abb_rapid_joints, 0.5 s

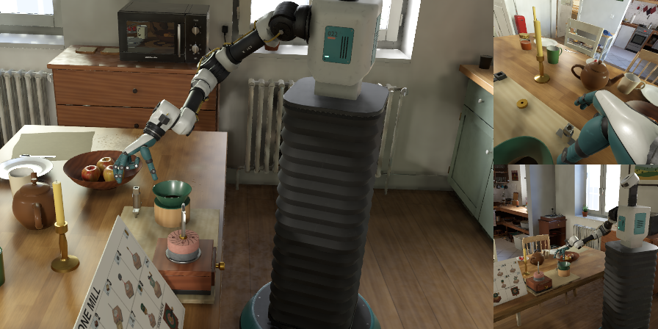R joints -24 53 96 14 -36 92, 392 -528 138, 35 24 -90, 57 -82 0, 94, tips 15 -8 124, 23 101 125, 6 101 125, -10 40 66, -21 39 59. Torso joints 458. Base. Camera 1764 262 902, -87 -28 -41, -32 95 4
MoveAbsJ [-23.6,53.0,96.0,13.9,-36.5,92.4], vmax, fine, tool0;
g_MoveTo 93.9;
Set_thumb [14.5,-7.6,124.4];
Set_index [23.4,101.2,125.3];
Set_middle [5.9,101.3,125.1];
Set_ring [-9.9,40.1,65.8];
Set_little [-21.3,38.6,59.3];
Set_torso [458.2];
Set_base [0.0,0.0,0.0];

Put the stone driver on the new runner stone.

MoveAbsJ [-26.0,52.9,93.3,10.9,-33.6,97.2], vmax, fine, tool0;
g_MoveTo 94.2;
Set_thumb [14.6,-8.2,124.5];
Set_index [23.4,100.9,125.3];
Set_middle [5.8,101.5,125.0];
Set_ring [-9.9,40.0,65.8];
Set_little [-20.6,38.7,59.0];
Set_base [-0.1,-0.2,0.0];
